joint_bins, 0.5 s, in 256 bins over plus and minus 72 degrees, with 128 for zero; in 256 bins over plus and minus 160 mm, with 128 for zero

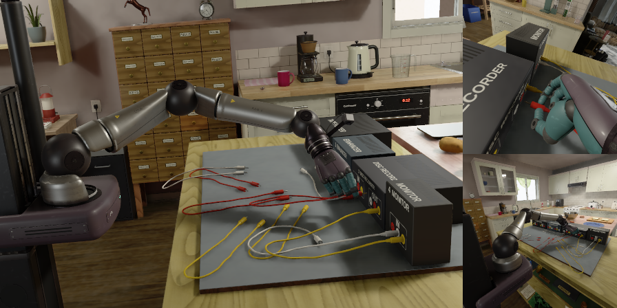R joints -35 75 -64 58 14 52 106, 761 -41 65, 41 -14 -90, -4 -99 13, 1, tips 18 35 106, 19 56 108, 7 45 63, -10 42 56, -22 42 51. Torso joints 707. Base. Camera 437 -1214 547, 2 96 -28, 100 -4 -8

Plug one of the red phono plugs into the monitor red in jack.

135 137 118 137 119 111 126 0 128 128 128 128 128 128 128 128 128 128 129 127 128 128 128 128 128 128 128
